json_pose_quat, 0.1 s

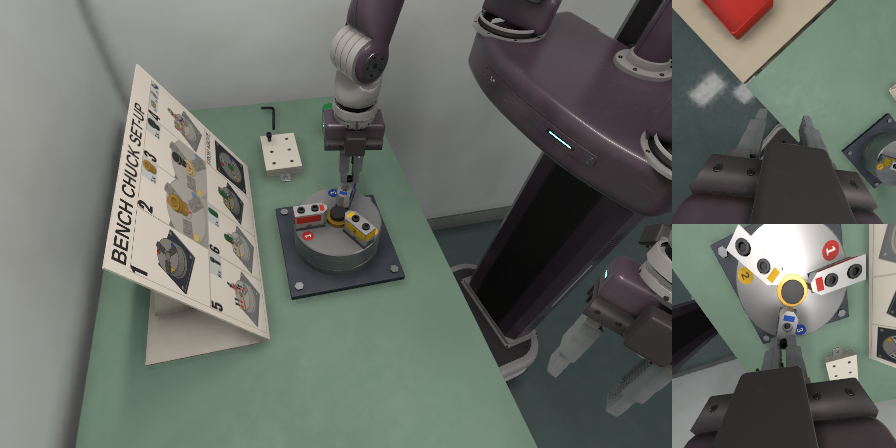R 399 -102 128, 0 0 -100, 95 -31 0, 11. L 337 348 229, 31 17 -94, 49 -87 1, 48. Base. Camera 633 372 624, -26 -58 -77, -93 37 4
{"right": {"position": [0.399, -0.102, 0.128], "rotation": [0.001, -0.809, -0.588, -0.002], "gripper": 0.011}, "left": {"position": [0.337, 0.348, 0.229], "rotation": [0.042, -0.952, -0.251, -0.172], "gripper": 0.048}, "base": [0.000, 0.000, 0.000]}

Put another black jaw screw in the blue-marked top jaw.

{"right": {"position": [0.398, -0.103, 0.127], "rotation": [0.001, -0.932, -0.362, 0.003], "gripper": 0.000}, "left": {"rotation": [0.043, -0.952, -0.251, -0.172]}}
